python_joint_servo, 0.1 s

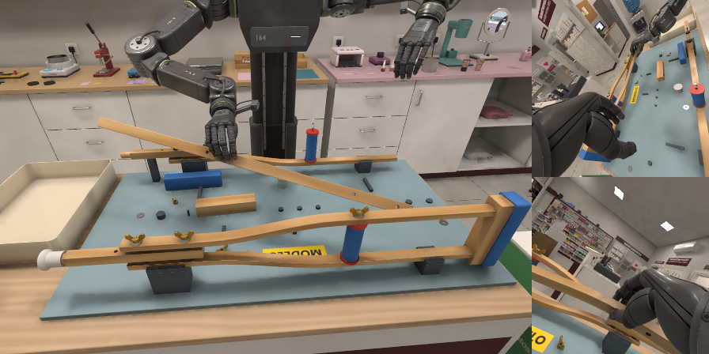R joints 57 45 -82 101 -13 -55 100, 635 -157 230, 60 11 -79, 80 -11 59, 9, tips 12 28 104, 19 50 105, 4 49 105, -10 48 102, -23 47 91. L joints 121 76 -118 115 104 -52 -10, 476 273 360, 0 -1 -100, -71 70 0, 39, tips 13 -13 104, 18 -65 105, 3 -66 106, -10 -66 103, -23 -68 92. Torso joints 921. Base. Camera 1207 -118 551, -83 5 -55, 7 100 -1
right.servo_j([0.998, 0.778, -1.424, 1.769, -0.232, -0.954, 1.749])
right.gripper.move(0.009)
right.move_thumb(0.012, 0.028, 0.104)
right.move_index(0.019, 0.050, 0.105)
right.move_middle(0.004, 0.049, 0.105)
right.move_ring(-0.010, 0.048, 0.102)
right.move_little(-0.023, 0.047, 0.091)
left.servo_j([2.105, 1.330, -2.057, 2.000, 1.814, -0.909, -0.183])
left.gripper.move(0.039)
left.move_thumb(0.013, -0.013, 0.104)
left.move_index(0.018, -0.065, 0.105)
left.move_middle(0.003, -0.066, 0.106)
left.move_ring(-0.010, -0.066, 0.103)
left.move_little(-0.023, -0.068, 0.092)
torso.move(0.921)
base.move(0.000, 0.000, 0.000)

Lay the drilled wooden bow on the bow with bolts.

right.servo_j([0.936, 0.761, -1.410, 1.825, -0.489, -1.011, 1.841])
right.gripper.move(0.000)
right.move_thumb(0.015, 0.051, 0.095)
right.move_index(0.017, 0.038, 0.100)
right.move_middle(0.004, 0.044, 0.102)
right.move_ring(-0.010, 0.045, 0.101)
left.servo_j([2.104, 1.324, -2.056, 1.998, 1.813, -0.908, -0.178])
left.gripper.move(0.040)
left.move_thumb(0.013, -0.013, 0.105)
left.move_middle(0.004, -0.066, 0.106)
